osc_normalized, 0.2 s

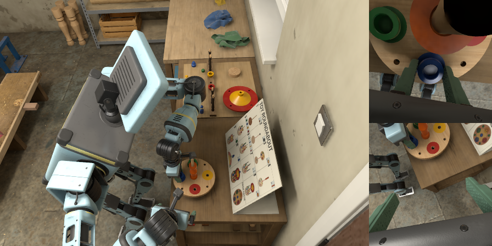R 412 -280 256, 4 54 -84, 100 -9 -1, 110. L 372 -50 67, 14 -1 -99, 2 -100 1, 40. Base. Camera 550 -625 1190, -14 61 -78, 99 14 -6

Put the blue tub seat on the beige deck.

[0.000, 0.000, 0.000, 0.000, 0.000, 0.000, -1.00, 0.000, 0.000, 0.000, 0.000, 0.000, 0.000, 0.01, 0.000, 0.000, 0.000]
